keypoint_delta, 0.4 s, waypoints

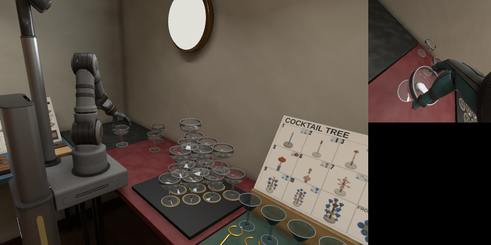R -345 467 1313, 0 100 1, 81 0 59, 77, tips 12 -7 104, 18 83 104, 3 83 105. Base. Camera 1447, 0 31 95, 100 -2 0

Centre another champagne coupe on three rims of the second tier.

R592448447505500523497500476t502533502i499475500m500491500 B500500500
